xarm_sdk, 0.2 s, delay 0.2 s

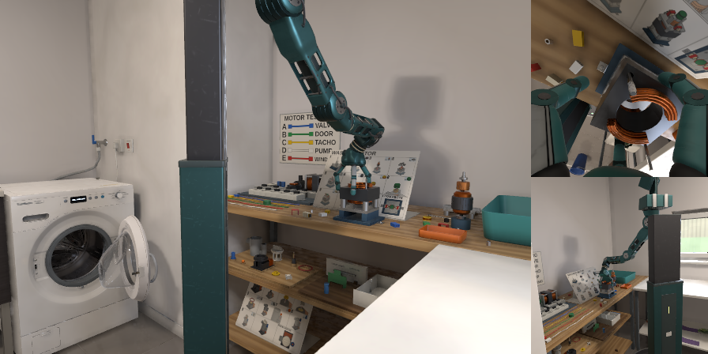R 411 339 119, -2 2 -100, 70 -71 -3, 116, tips 0 -58 153, 61 35 152, -61 35 152. Base. Camera -28 -919 296, 8 99 -10, 100 -8 0
arm.set_servo_cartesian([410.6, 338.9, 119.3, -178.5, -0.1, 44.4])
arm.set_gripper_position(665)
arm.move_thumb(0.0, -58.3, 152.6)
arm.move_index(60.7, 35.1, 151.7)
arm.move_middle(-60.6, 35.0, 151.7)
base.move(0.0, 0.0, 0.0)

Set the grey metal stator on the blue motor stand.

arm.set_servo_cartesian([409.6, 338.0, 122.6, -179.3, -0.2, 44.4])
arm.set_gripper_position(391)
arm.move_thumb(0.0, -73.3, 152.6)
arm.move_index(27.2, 15.6, 153.2)
arm.move_middle(-27.1, 15.5, 153.2)
